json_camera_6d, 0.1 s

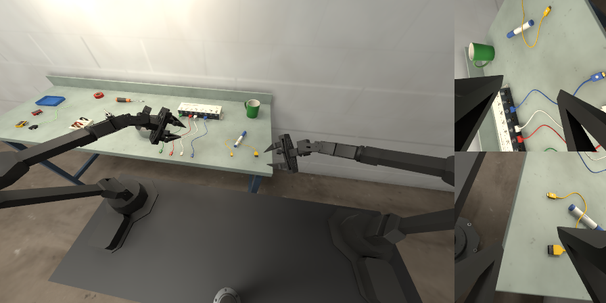R 175 27 646, -63 20 75, -21 -97 9, 50. L -200 -87 651, 65 7 76, -54 75 38, 50. Camera 641, 0 -63 -78
{"right": {"position": [0.175, 0.027, 0.646], "rotation": [-0.747, 0.102, -0.658, -0.209, -0.974, 0.087], "gripper": 0.050}, "left": {"position": [-0.200, -0.087, 0.651], "rotation": [0.541, 0.656, -0.526, -0.537, 0.751, 0.385], "gripper": 0.050}}

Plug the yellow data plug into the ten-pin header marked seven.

{"right": {"position": [0.167, 0.028, 0.661], "rotation": [-0.729, 0.329, -0.600, -0.404, -0.915, -0.010], "gripper": 0.050}, "left": {"position": [-0.176, -0.080, 0.658], "rotation": [0.457, 0.790, -0.408, -0.631, 0.611, 0.477], "gripper": 0.050}}
